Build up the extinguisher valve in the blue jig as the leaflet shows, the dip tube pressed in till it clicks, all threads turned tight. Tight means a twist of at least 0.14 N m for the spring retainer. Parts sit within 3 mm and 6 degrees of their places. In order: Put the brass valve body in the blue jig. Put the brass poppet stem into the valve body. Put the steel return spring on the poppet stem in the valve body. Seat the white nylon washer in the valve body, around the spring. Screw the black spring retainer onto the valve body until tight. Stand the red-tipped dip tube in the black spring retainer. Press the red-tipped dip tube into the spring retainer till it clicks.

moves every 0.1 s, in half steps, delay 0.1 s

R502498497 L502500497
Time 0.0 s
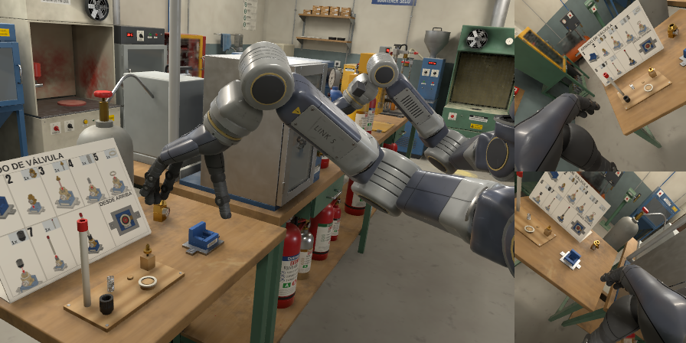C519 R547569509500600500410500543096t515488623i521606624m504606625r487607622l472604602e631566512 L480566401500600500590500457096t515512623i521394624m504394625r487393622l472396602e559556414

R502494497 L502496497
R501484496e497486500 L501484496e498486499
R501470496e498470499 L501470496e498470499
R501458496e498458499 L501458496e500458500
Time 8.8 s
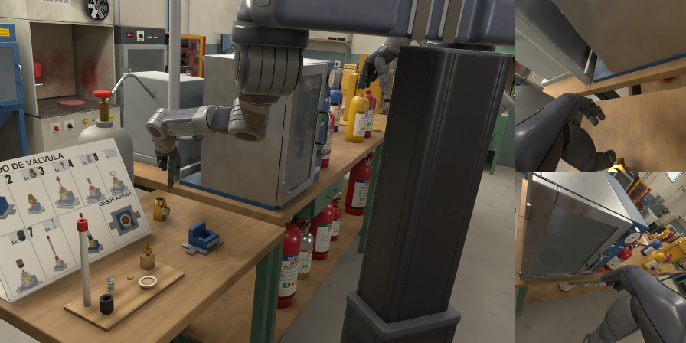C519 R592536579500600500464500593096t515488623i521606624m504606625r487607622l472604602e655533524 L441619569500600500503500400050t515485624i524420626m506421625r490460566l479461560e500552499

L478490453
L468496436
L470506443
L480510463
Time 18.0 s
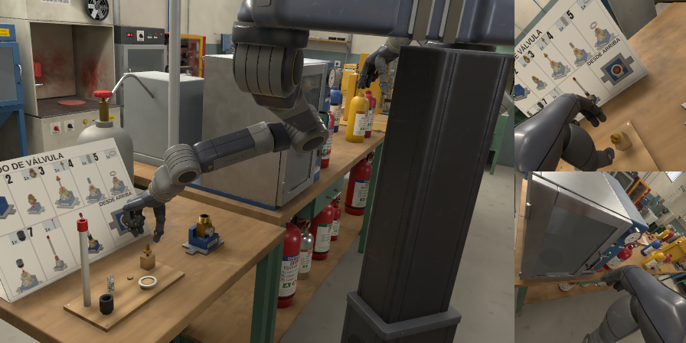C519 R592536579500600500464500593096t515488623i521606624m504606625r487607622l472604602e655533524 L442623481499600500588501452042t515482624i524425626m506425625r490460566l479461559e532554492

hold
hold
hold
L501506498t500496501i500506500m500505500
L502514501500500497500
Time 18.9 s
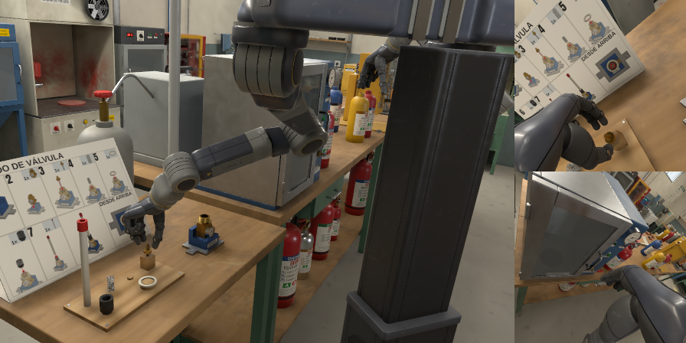C519 R592536579500600500464500593096t515488623i521606624m504606625r487607622l472604602e655533524 L442629481501600500587499452028t515475625i524433626m506432625r490460566l479461559e532555491

L500512497t500494499i499504499m500503499r499500500l500499500
Lt501485495i499508498m500508498r500500498l500500499
Lt498513504i501493502m500495503r500500501l500500501
Lt499513503m500495502
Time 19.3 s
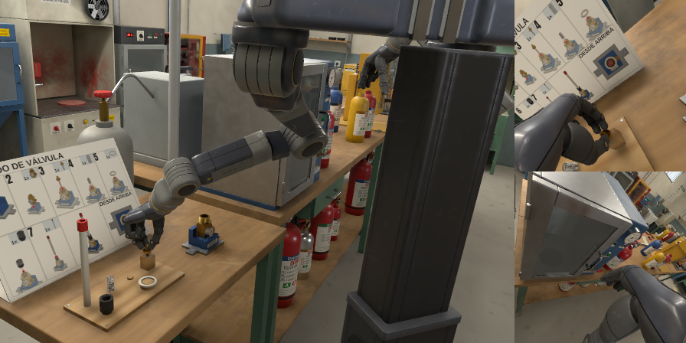C519 R592536579500600500464500593096t515488623i521606624m504606625r487607622l472604602e655533524 L443631481501600500587499452005t516461621i523442623m506440623r490460565l479461558e532557490

Lt499515503
Lt500505501
Lt500499500
hold
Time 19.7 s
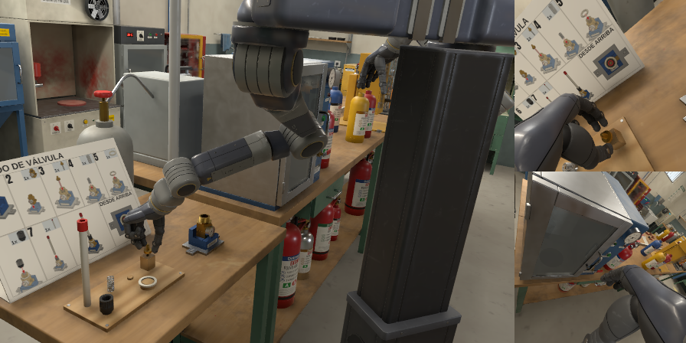C519 R592536579500600500464500593096t515488623i521606624m504606625r487607622l472604602e655533524 L442631481501600500587499452026t515475625i524434625m506434625r490460566l479461559e532557490

hold
hold
Le511512486
Le523532462
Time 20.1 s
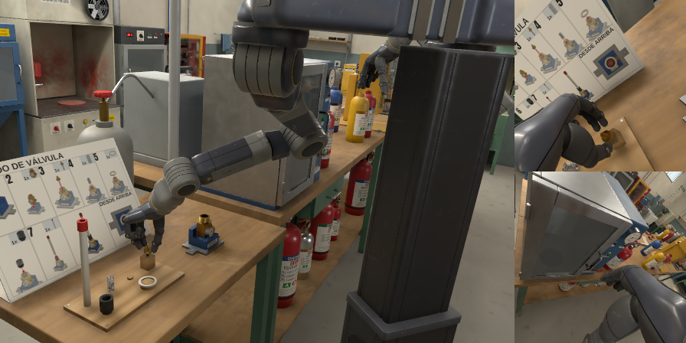C519 R592536579500600500464500593096t515488623i521606624m504606625r487607622l472604602e655533524 L443631481501600500588499452024t515473624i524434625m506434625r490460566l479461559e532557490

Le530544447
Le527544440
Le521540438
Le517538438
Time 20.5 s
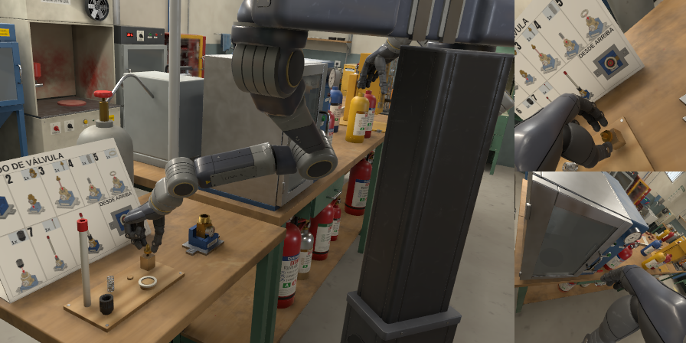C519 R592536579500600500464500593096t515488623i521606624m504606625r487607622l472604602e655533524 L443631481501600500587499452024t515473624i524434625m506434625r490460566l479461559e537565480

Le514538435
Le509536434
Le504532435
Le501530436
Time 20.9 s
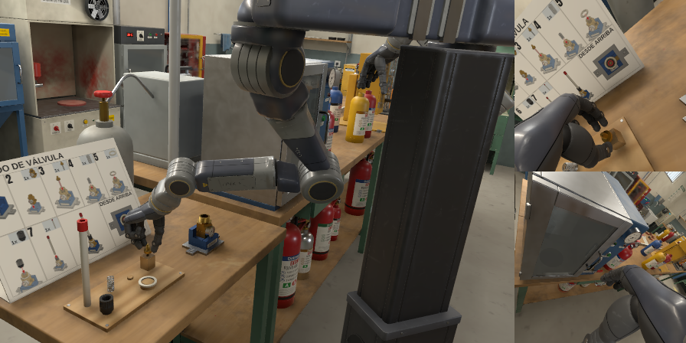C519 R592536579500600500464500593096t515488623i521606624m504606625r487607622l472604602e655533524 L442631481500600500587500452024t515473624i524434625m506434625r490460566l479461559e540573465

Lt500498500i500501500m500501500e497526438
Lt500495500i500504500m500505500e495518456
Lt500495500
Lt500495500i500504500m500505500
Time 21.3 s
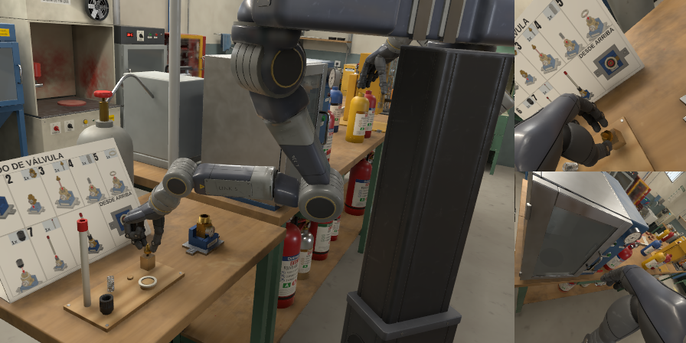C519 R592536579500600500464500593096t515488623i521606624m504606625r487607622l472604602e655533524 L442631481500600500588500452018t515470625i524436625m506437625r490460566l479461559e540579453

Lt500495500i500504500m500505500
L500500497t500495500i500504500m500505500
Lt500495500i500505500m500505500
Lt499500500i500505500m500501500
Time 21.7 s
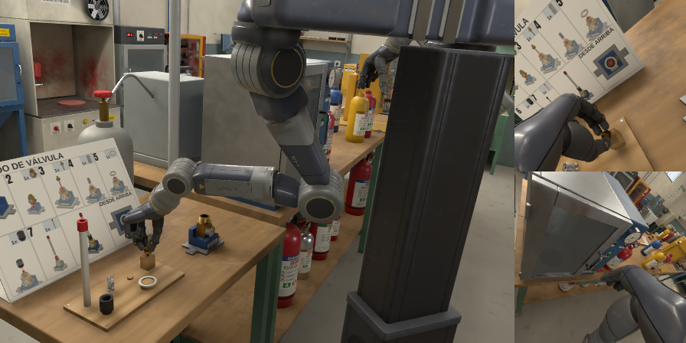C519 R592536579500600500464500593096t515488623i521606624m504606625r487607622l472604602e655533524 L442631481501600500588499452008t515465625i524441625m506442626r490460566l479461559e539579453

Lt500500499i500505500m500500499
Li500505500
Lt500498499i500502500m500502499
Lt500493499i499501499m500504499r500500499
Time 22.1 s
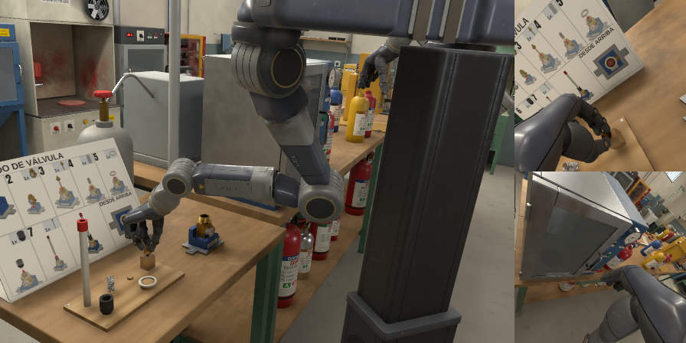C519 R592536579500600500464500593096t515488623i521606624m504606625r487607622l472604602e655533524 L442631481501600500587499452006t515465624i524447626m506442625r490460566l479461559e539579453

Lr500500497l500500498
L500492497
L500484497i500502499r500500497l501500497
L500464497r500499497
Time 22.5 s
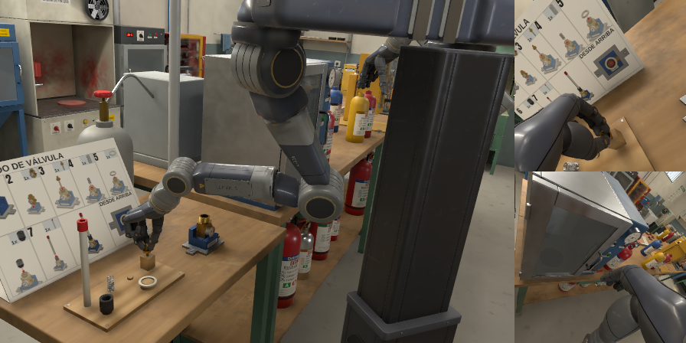C519 R592536579500600500464500593096t515488623i521606624m504606625r487607622l472604602e655533524 L442630481501600500587499452002t515461624i523446625m507443625r490460563l478460557e539579453

L501444498m500503499l500499498
L514430515500486500500t500496499
L531422538500468500500r500499499l500499499e539462544
L547432558500452500500t500495498i499502500r500499499e553450542
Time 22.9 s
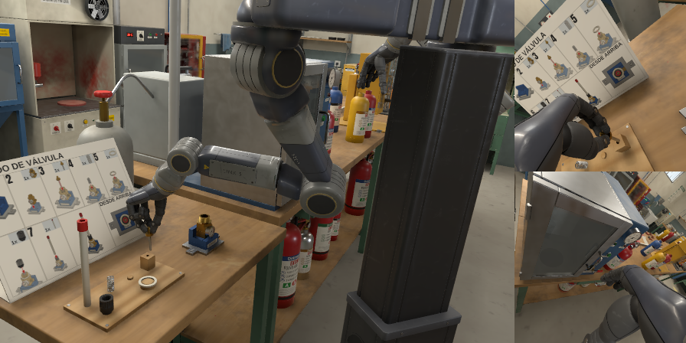C519 R592536579500600500464500593096t515488623i521606624m504606625r487607622l472604602e655533524 L445617484501600500591499458001t515461624i524447625m507443625r490459561l478460555e541577455

L554452568500444500500t500494498m499504499r500499498l501500499e549454524
L560470573500440500500m499504498l500500498e540454523
L562482574500436500500i500502499m500505498e536444539
L561488576500434500500r500500499e524442555
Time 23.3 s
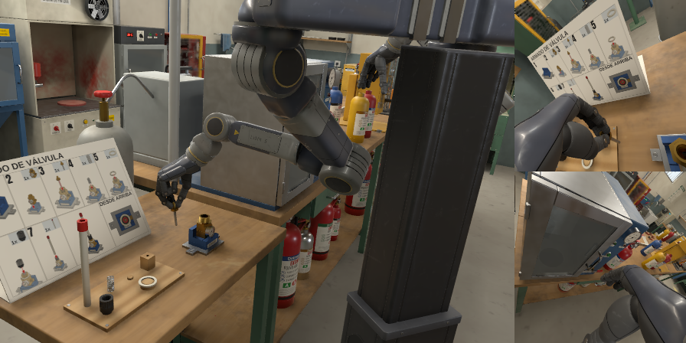C519 R593536579500600500464500593096t515488623i521606624m504606625r487607622l472604602e655533524 L458608500501600500600499500000t515460624i523448625m506444625r490458559l478459553e552567462

L560494577499432502500
L553500572499438502500
L537506550500456503500
L521510526500474500500
